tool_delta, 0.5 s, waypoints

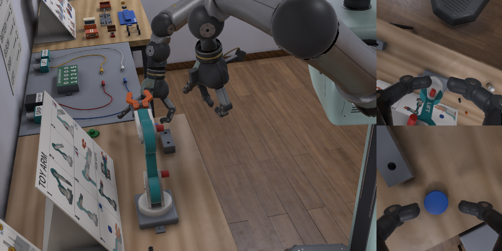R -155 845 1383, -14 95 -27, -98 -10 17, 48, tips 0 -34 129, 23 103 129, 0 32 131, -23 102 129. L 37 603 1033, 7 99 13, 48 8 -87, 18, tips 0 19 129, 23 -103 129, 0 -17 131, -23 -100 131. Base. Camera 876, -2 53 85, 100 4 0

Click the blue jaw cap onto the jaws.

R493496523500500499499t500500500i500500500m500500500r500500500 L500500500500500499501t500500500i500500500m500500500r500497497 B500500500
